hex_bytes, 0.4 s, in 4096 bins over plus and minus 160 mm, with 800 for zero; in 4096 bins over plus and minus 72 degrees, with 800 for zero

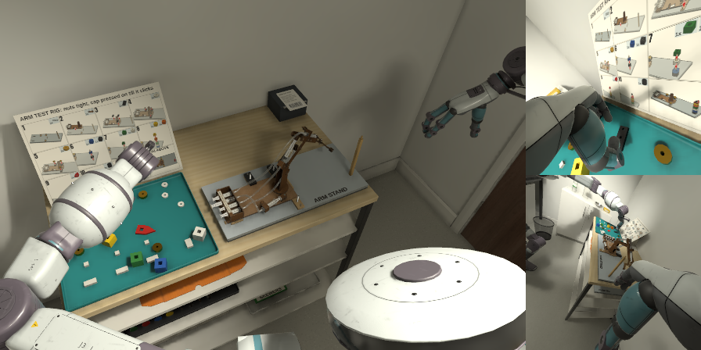R 605 793 903, -1 100 0, -100 -1 -1, 119, tips 21 -14 152, 30 130 154, 6 130 155. L -417 963 738, -4 100 1, 99 4 -9, 20, tips 24 -30 133, 25 -86 135, 8 -54 93. Base. Camera 1015, 3 75 67, 100 -4 0

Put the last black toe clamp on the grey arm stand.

80080080080080080000080080080080080080080080080080280E8397DF7EB63AD41800800800800800800800800800800800800
